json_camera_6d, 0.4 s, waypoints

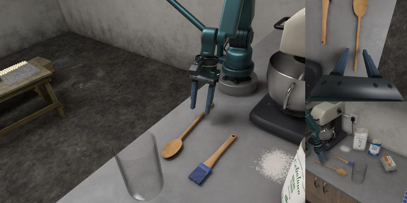R 157 21 741, -3 89 45, -75 -31 58, 43. Camera 1447, -14 -79 -60
{"arm": {"position": [0.157, 0.021, 0.741], "rotation": [-0.656, 0.324, -0.682, -0.755, -0.313, 0.577], "gripper": 0.043}}

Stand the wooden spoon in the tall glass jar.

{"arm": {"position": [0.159, 0.052, 0.763], "rotation": [-0.645, 0.341, -0.684, -0.764, -0.302, 0.570], "gripper": 0.043}}
